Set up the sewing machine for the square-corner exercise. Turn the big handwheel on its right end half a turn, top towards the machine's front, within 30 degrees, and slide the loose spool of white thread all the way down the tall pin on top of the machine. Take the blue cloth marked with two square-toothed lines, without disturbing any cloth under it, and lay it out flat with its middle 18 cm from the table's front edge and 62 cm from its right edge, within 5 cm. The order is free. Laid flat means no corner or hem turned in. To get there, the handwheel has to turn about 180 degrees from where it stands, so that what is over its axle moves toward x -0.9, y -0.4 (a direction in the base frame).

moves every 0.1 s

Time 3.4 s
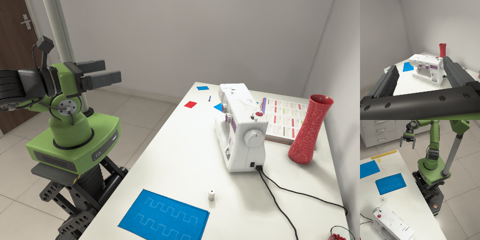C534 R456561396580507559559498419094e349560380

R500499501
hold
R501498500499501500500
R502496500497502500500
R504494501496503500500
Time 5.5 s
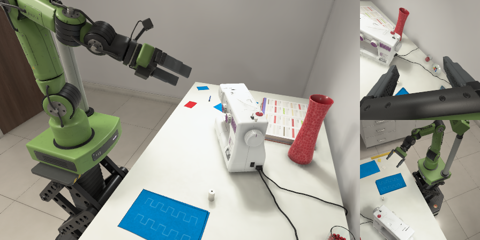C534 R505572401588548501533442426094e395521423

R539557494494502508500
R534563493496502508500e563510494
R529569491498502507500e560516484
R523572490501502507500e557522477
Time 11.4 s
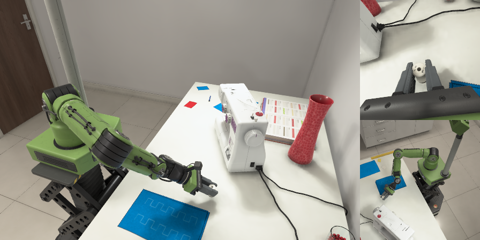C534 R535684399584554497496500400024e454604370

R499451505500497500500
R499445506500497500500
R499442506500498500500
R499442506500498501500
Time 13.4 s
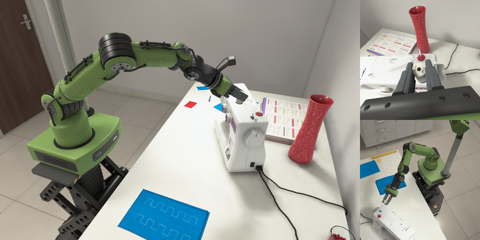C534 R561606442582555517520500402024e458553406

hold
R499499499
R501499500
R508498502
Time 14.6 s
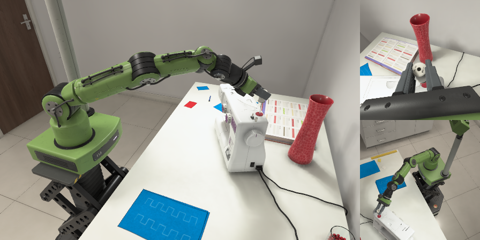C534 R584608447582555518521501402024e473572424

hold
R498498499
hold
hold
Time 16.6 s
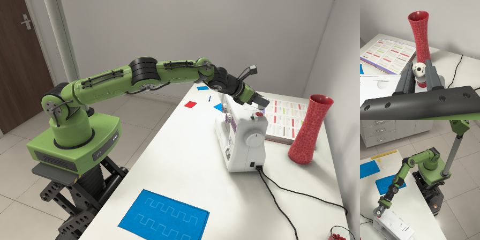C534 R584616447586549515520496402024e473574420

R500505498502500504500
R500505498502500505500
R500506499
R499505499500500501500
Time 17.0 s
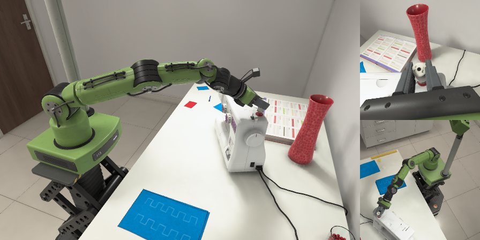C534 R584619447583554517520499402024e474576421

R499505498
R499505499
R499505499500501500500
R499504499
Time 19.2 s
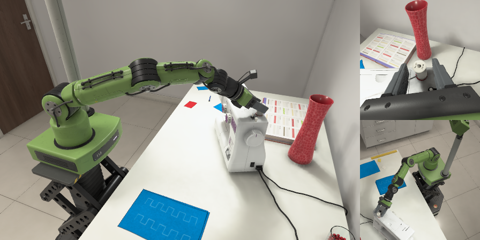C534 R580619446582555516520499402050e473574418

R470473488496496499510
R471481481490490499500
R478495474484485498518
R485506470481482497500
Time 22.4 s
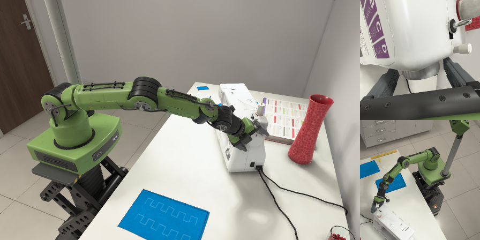C534 R575648427568567529569428503089e474584407

hold
hold
hold
hold
R498500500500500494494
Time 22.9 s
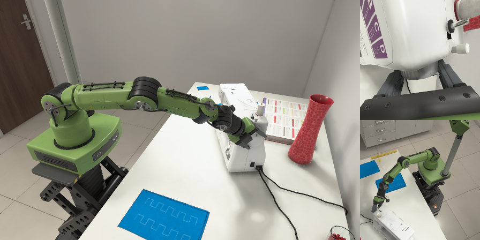C534 R575648427569567529569428503068e474584407

R499499500501500486500
R499499500501499479500
R499498500501499476500
R499498501501500475500
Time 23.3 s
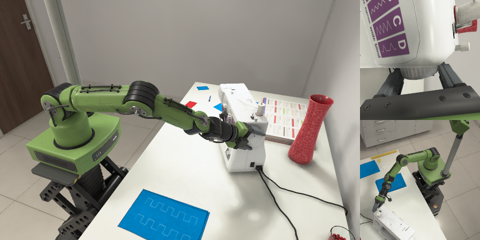C534 R576647427585544530545411502068e472586400

R499498501501500475500
R499497501501500474500
R499497500501500474500
R499497500501500475500
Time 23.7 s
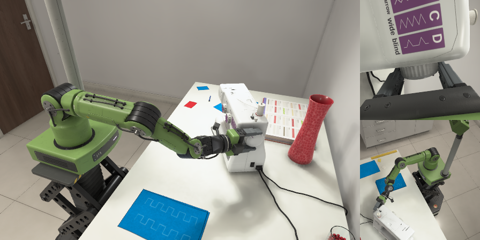C534 R576646427595508530508400501069e472603397

R499497500502500476500
R499498500502501479500
R499498499502501482522
R498498500501500489500
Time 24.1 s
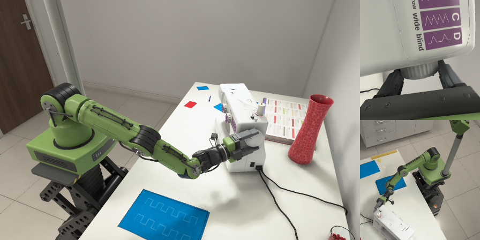C534 R576645427593477530476403499068e470630404

R498499500501500496500
hold
hold
hold
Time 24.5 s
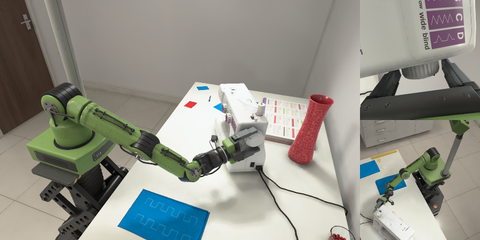C534 R576645427592473530472404499091e469634406

hold
R499498499500500505500
R500499499500500511500
R499499499500500515500
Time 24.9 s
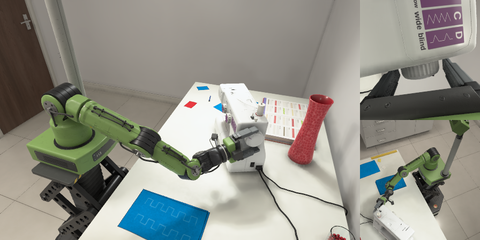C534 R576645427593480530480402499090e471625402

R499501500499500522500e507435484
R498501501499499529500
R497502501499499532500
R497503501499500534500
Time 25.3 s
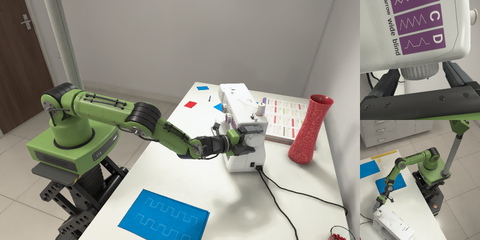C534 R576646427594517530518402500090e472597397

R497503499498500534500
R497502499498500533500
R497501498499500528500
R497501499499501522473
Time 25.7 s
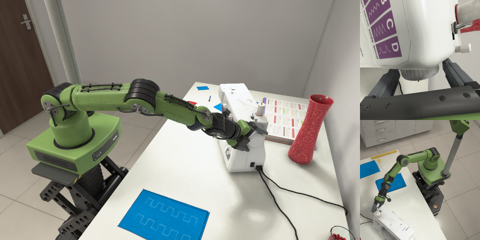C534 R575648427576558530561420502090e473584404

R497500499499500513500
R497499500500500505500
hold
hold
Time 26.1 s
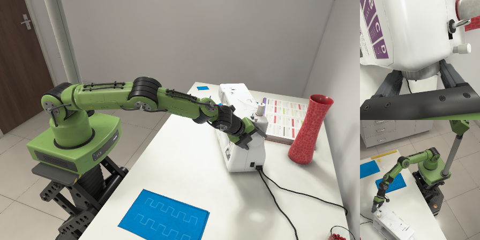C534 R575648427568567529569428502069e474584407

hold
R498500499500500499500
R498500499500500493493
R499499500500499486504
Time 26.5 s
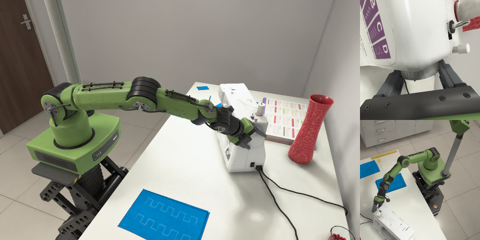C534 R575647427573562529564423502069e474584406

R499499500500499480500
R499498500500499476500
R499498500500499474500
R499497500501499474500
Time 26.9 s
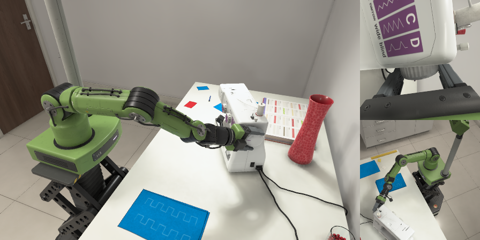C534 R576646427590531530532405501069e472589398

R499497500501500474500
R499497500501501474500
R499497500501501474500
R499497499501501475500
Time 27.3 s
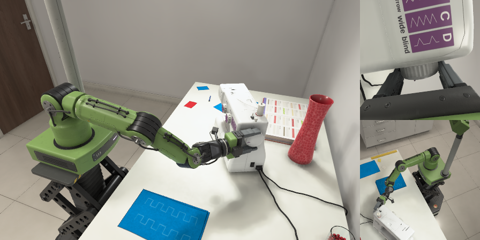C534 R576645427595494530494400500069e472609397

R499498499502501479500
R499498499502501483521
R498498499501501489500
Re497517509
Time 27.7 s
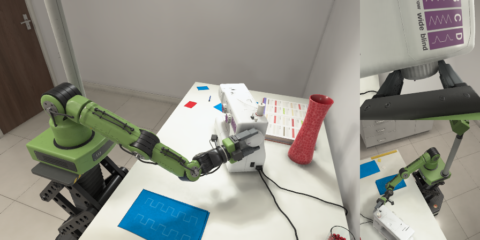C534 R576645427592474530473404499077e469633406

R498499500501500499500
hold
R498498499
hold
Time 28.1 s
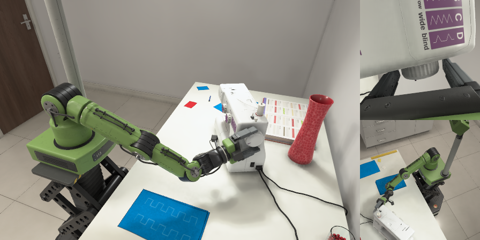C534 R576645427592473530473404499090e469634406

R499499499500500505500
R499499500500500511500
R499499499500500515500
R499501500499500522500
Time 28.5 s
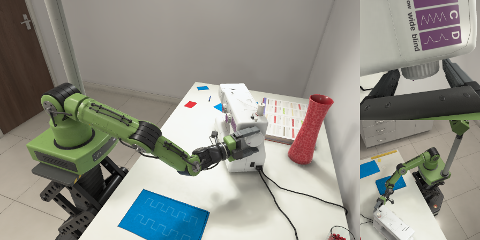C534 R576646427595490530490401499090e472620400

R499501501499500529500e504426488
R497501501499499532500
R496503500499499533500
R497504499498500534500
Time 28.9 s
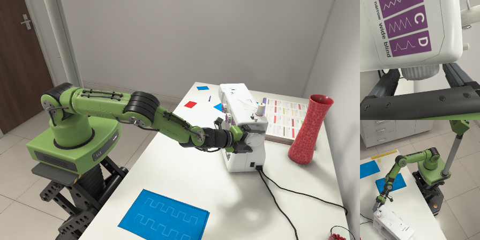C534 R576647427589535531536407501090e472592397

R497502499498500533500
R497501499499501528500
R497500499499501522473
R497499499499500513500
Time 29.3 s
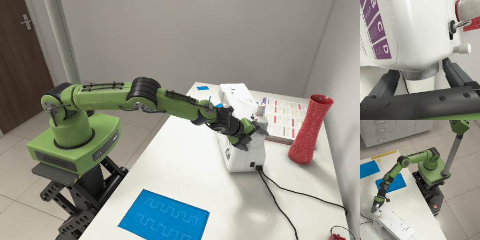C534 R575648427570565529568426502090e473584405

hold
R498499499500500501500
R498499500
hold
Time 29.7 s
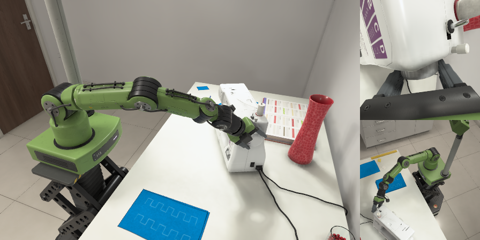C534 R575648427569567529569428503069e474584407

R498500500500500499500
R498500500500499493493
R499499500501499486504
R499499500501499480500
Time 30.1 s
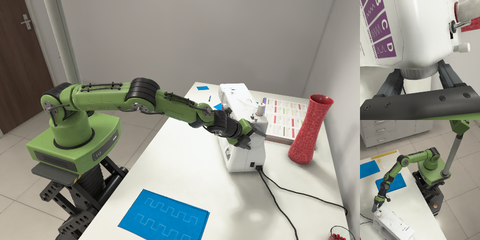C534 R575647427578556529558419502069e473584404

R500498500501500476500
R499498500501500474500
R499497501501500474500
R499497501501500474500
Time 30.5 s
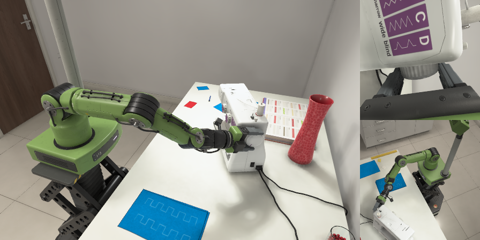C534 R576646427593522530523403501069e472592397

R499497500501500474500
R499497500501500474500
R499497500502501475500
R499498499502501479500
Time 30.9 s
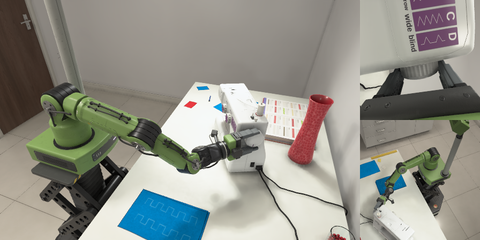C534 R576645427594486530485401500069e472617399

R499498499502501483500
R498498500501500489500e493540521
hold
hold
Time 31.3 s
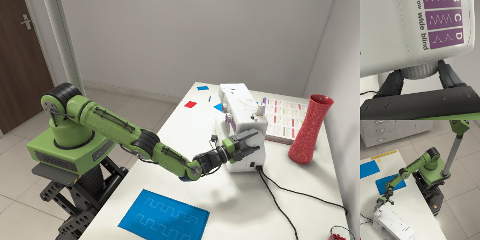C534 R576645427592473530472404499069e469633406

hold
R499499500501500500521
hold
hold
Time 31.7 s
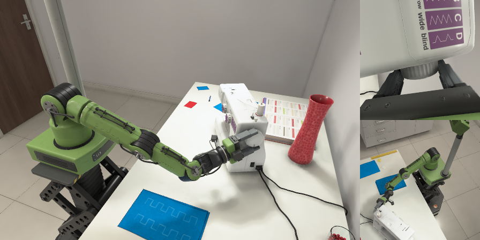C534 R576645427592473530472404499069e469634406

hold
hold
hold
R495498497
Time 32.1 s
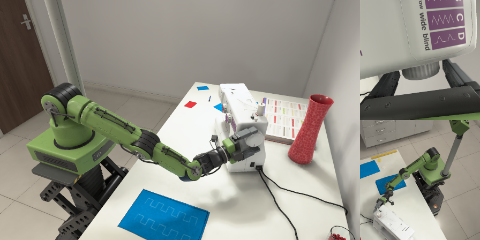C534 R576645427592473530473404499090e469634407

R488501492
R479504487
R470506480500501501500
R463509476499503504495
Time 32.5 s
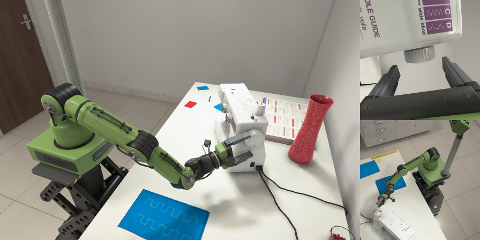C534 R566648420593475529474403499090e468629398

R461511476499505509500
R461512477498507512489
R459514477497510516500e489466469
R456516477497512520489e481467463
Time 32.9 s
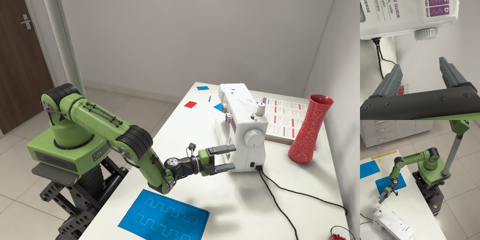C534 R549655410599496516495400504074e466614386

R453516479497512522500e476468463
R452516480497512523494e479469470
R452517480497513523500
R453518479496513523495
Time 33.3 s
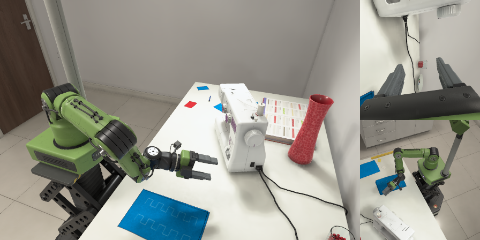C534 R529662401595530497530405506063e457601373

R457517481496511521500
R464513484497509517500
R468511487498508514500
R469510488498508514494
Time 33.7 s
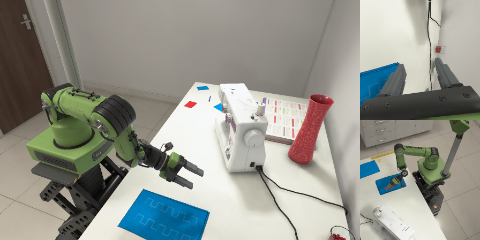C534 R515669395584551484553415505057e458584377

R469510487498509514500
R469507485497509513500
R469506483497509513494
R462509480497511517500
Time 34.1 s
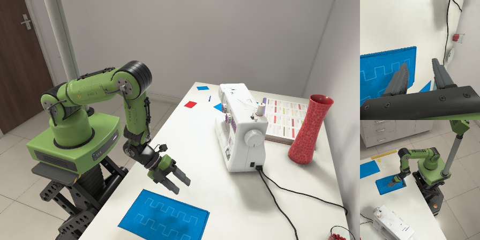C534 R502673389570566473569427500051e467570400

R454512477496513521494
R449513475495514523500
R447513476495515523495
R447513477496515523500
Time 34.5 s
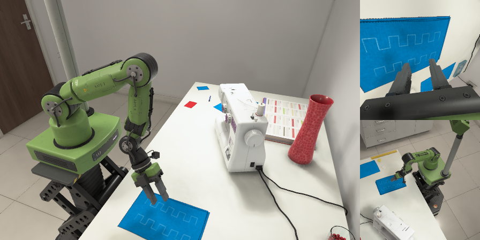C534 R480679380538582458588453488040e471568416

R447512478496514523494
R446512479496514524500
R446512479496514524496
R452510482496513521500
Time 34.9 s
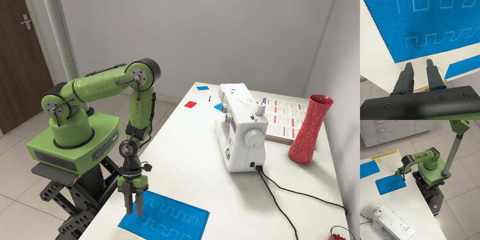C534 R458685371500586449594484472030e473573417

R458508485497511518500
R468505488498508514500
R478503492499506510500
R488501495499503505500
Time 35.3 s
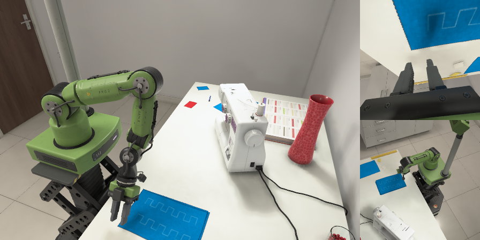C534 R446687366478583448592500462030e474578415

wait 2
R499499500
hold
R499501500500501500500
R499508499
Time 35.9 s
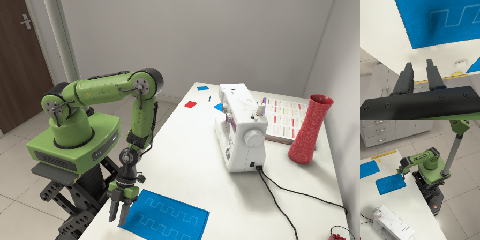C534 R445687366478582448592500461030e475579415

R498514499
R497516499499500500500
R498515499
R499512500
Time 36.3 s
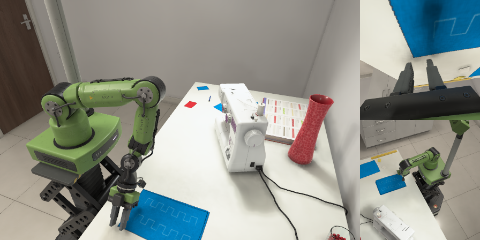C534 R445694366477582447592500461030e476587415

R500507500500500500492
R501503499
R502501499501500499485
R503501498
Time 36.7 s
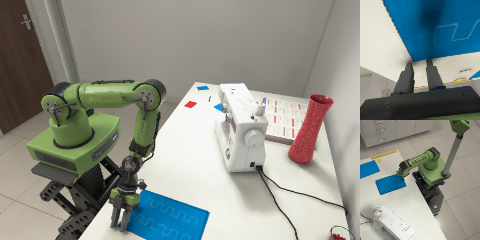C534 R446696366478582447592500461021e477589414

R503501498501500500490
R503501498500500500494
R504501498500500500495
R503501498
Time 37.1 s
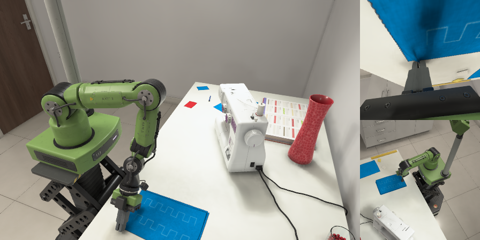C534 R447696365477582447592500461003e477588414

R503500499501500500495
R502497499
R500494499
R499492499
